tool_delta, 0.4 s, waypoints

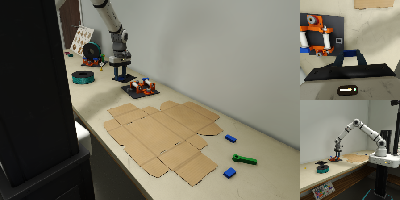R -148 376 984, 0 100 0, -75 0 -66, 38. Base. Camera 1294, 2 46 89, 100 -5 0

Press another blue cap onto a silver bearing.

R501499500500500500491 B499501468
